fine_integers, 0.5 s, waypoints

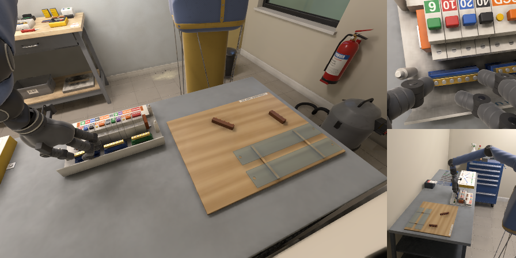R 840 -493 903, -26 0 -96, -15 99 5, 42, tips 0 -35 176, 15 44 179, -15 15 173. Base. Camera 1186 -134 1337, -70 1 -71, 5 100 -3
83954,-49343,90348,2194,-28659,-366,4182,0,-3471,17611,1517,4379,17888,-1517,1544,17320,0,0,0

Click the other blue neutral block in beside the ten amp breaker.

84181,-49484,90213,2272,-29366,-420,2695,0,-1332,16945,1517,1079,16988,-1517,1514,17307,-1,2,-1
